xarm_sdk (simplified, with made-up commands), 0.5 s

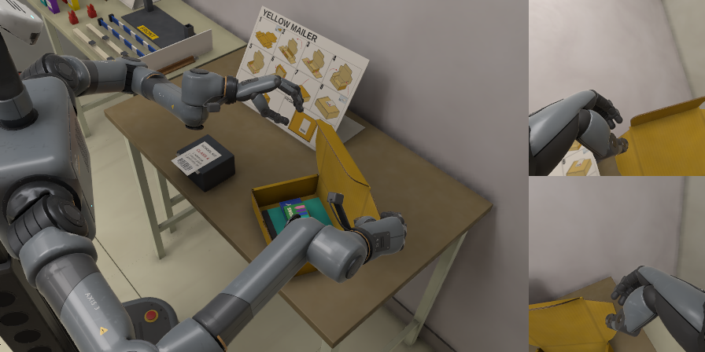R 668 -271 1053, 21 73 -64, 96 -27 1, 27, tips 17 25 124, 25 69 125, 6 68 125, -15 69 121. L 597 45 1101, 61 -40 -68, -77 -13 -62, 27, tips 17 -25 124, 26 -69 124, 6 -68 124, -15 -69 121. Base. Camera 277 -810 1833, 20 67 -72, 96 -29 0
right.set_servo_cartesian([668.3, -270.7, 1053.2, 178.7, -49.8, 75.6])
right.set_gripper_position(235)
right.move_thumb(16.7, 25.4, 123.6)
right.move_index(25.5, 68.7, 124.9)
right.move_middle(5.6, 68.4, 124.8)
right.move_ring(-14.6, 69.1, 121.1)
left.set_servo_cartesian([597.0, 45.1, 1100.6, -137.6, -22.9, -100.3])
left.set_gripper_position(239)
left.move_thumb(16.5, -25.1, 123.6)
left.move_index(25.5, -68.7, 124.4)
left.move_middle(5.6, -68.4, 124.4)
left.move_ring(-14.5, -68.5, 121.2)
base.move(0.0, 0.0, 0.0)

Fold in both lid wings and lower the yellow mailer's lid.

right.set_servo_cartesian([668.5, -271.0, 1052.9, 178.7, -49.8, 75.5])
right.set_gripper_position(241)
right.move_thumb(16.8, 24.5, 123.9)
right.move_index(25.1, 68.9, 124.9)
right.move_middle(5.6, 68.1, 124.6)
right.move_ring(-14.8, 69.1, 121.3)
left.set_servo_cartesian([617.5, 84.5, 1077.9, -155.3, -39.3, -91.7])
left.set_gripper_position(238)
left.move_thumb(16.6, -25.4, 123.6)
left.move_index(25.5, -68.8, 124.4)
left.move_middle(5.6, -68.5, 124.3)
left.move_ring(-14.5, -68.6, 121.2)
base.move(0.1, 0.0, 0.0)
